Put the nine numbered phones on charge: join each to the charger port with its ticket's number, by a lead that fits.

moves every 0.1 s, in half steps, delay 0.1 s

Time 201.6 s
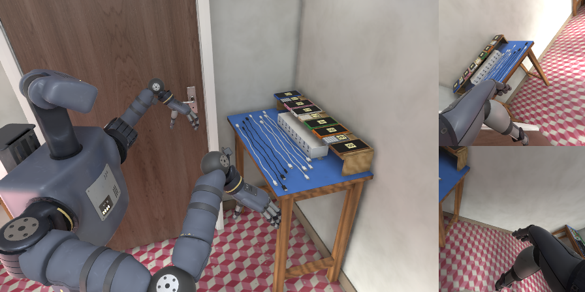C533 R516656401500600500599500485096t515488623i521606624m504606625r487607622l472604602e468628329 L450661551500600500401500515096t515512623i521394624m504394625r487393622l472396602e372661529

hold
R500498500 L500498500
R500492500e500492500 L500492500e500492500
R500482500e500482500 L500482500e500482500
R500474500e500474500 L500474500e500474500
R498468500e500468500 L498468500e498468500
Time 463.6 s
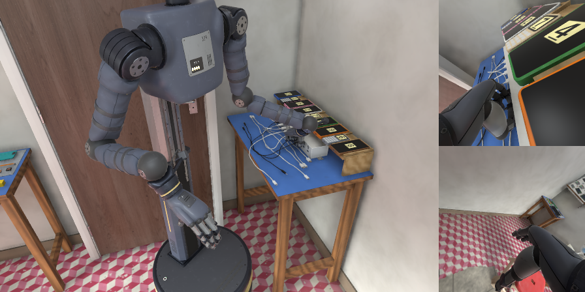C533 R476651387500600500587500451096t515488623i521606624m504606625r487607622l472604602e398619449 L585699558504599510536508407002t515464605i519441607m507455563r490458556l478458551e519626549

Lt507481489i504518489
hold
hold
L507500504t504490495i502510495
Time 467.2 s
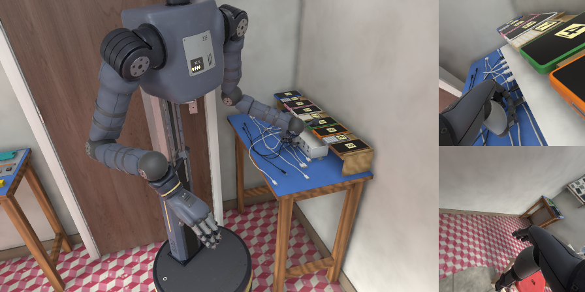C533 R476651387500600500587500451096t515488623i521606624m504606625r487607622l472604602e398619449 L581699558519598510523505403000t518460606i519450608m507456569r490460561l479460555e507626554

L508500502500492500500t502484490i503516488m500500497r500499497l500499498
L512500501500492500500t503481487i504519485m500500497l500499498
L516500502500492500500t504478484i505521482m500500497r500499498l500499498
L518498502500492498500t504476481i505523479l500499498
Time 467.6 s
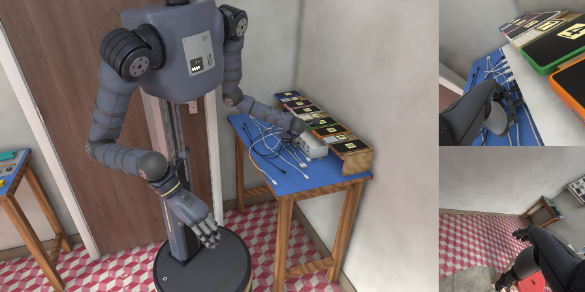C533 R476651387500600500587500451096t515488623i521606624m504606625r487607622l472604602e398619449 L581699558518598511527505404000t518460606i520450608m507456565r490459558l479459553e508626553

L521498505500492498500t505473478i506524477m500499498r499499499
L523498505500492498500t506471475i507526474r499499499
L526498504500492498500r500499499
L530496505500494498500r500499499
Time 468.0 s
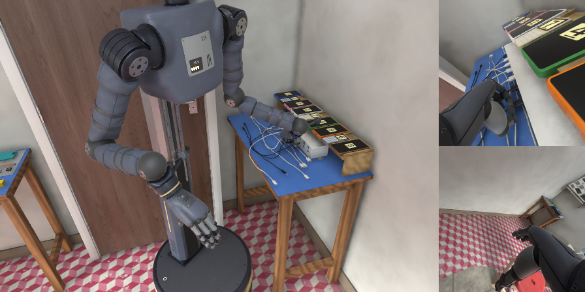C533 R476651387500600500587500451096t515488623i521606624m504606625r487607622l472604602e398619449 L582699558518598512533505406000t517459606i519450607m507455563r490458557l478458551e510627551

L531496507498494500500i507527473r500499499
L535496508498492498500
L533498507500492498500
hold
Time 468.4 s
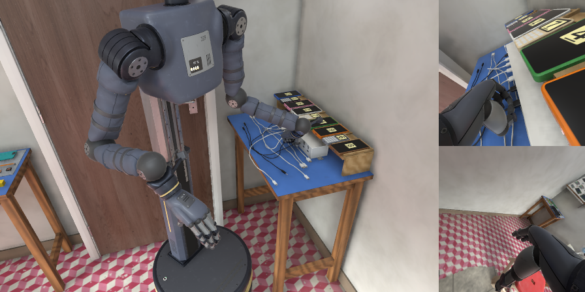C533 R476651387500600500587500451096t515488623i521606624m504606625r487607622l472604602e398619449 L583699557517598512539505408000t517457606i519448607m507455563r490457556l478458551e513627548

hold
hold
Lt506474476
hold
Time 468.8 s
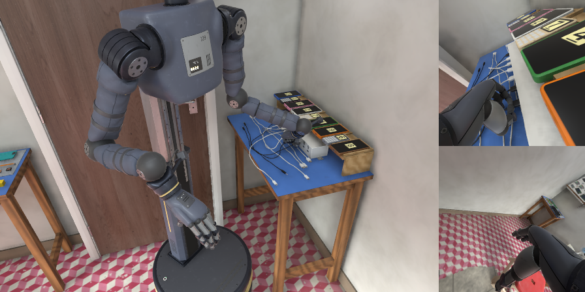C533 R476651387500600500587500451096t515488623i521606624m504606625r487607622l472604602e398619449 L583699558517598513540506408000t517456605i519447607m507455563r490457556l478458551e513627548

L529498506
hold
hold
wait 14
L512498503t506477479i507527477m500500501r500500501
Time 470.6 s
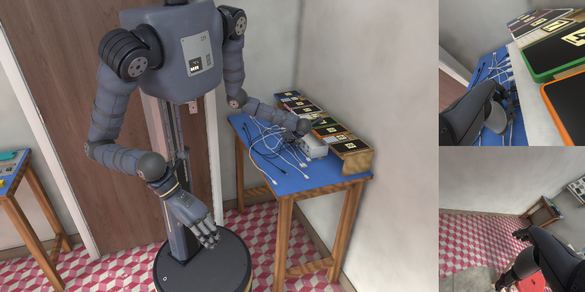C533 R476651387500600500587500451096t515488623i521606624m504606625r487607622l472604602e398619449 L583699557517598513540506408000t517456605i519447607m507455563r490457556l478458551e514627548

L496498499t503490490i503514489m500501504r500502502l500500502
L492500498500502502500t501508500i499493499m499500506r500502506l501503505e488498510
L493500496500504502500t500517502i498483501m499501509l501502507
L489496495500508502500t500519503i497482502m500502505
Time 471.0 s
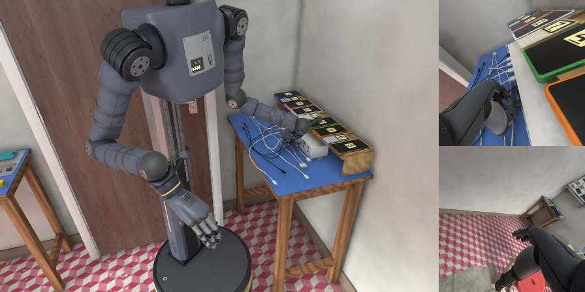C533 R477651387500600500587500451096t515488623i521606624m504606625r487607622l472604602e398619449 L582699557518598513539505408000t517461605i519445606m506456568r490459560l479460554e511627550

L485490495500510500500i498488501m500501504r500500502l500500503
L483478494t500504499i500497500m500500503r500500502l500500502
L484470488500500500500i500501500r500500502
L478470469500488500500t500498499r500500502
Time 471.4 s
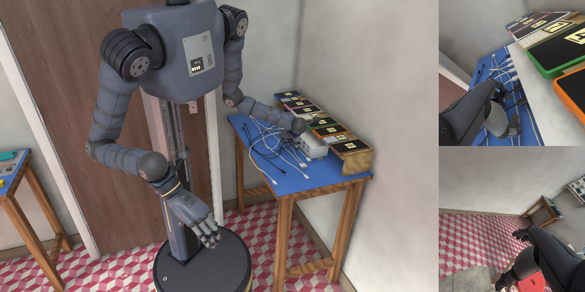C533 R476651387500600500587500451096t515488623i521606624m504606625r487607622l472604602e398619449 L579696556518598512534505406019t517477607i517430608m506457574r490460563l478461559e507627551

L475478445500478498500r500500502
L484486425500472498500
L502494418500468498500
L536502430500468498500e563504430
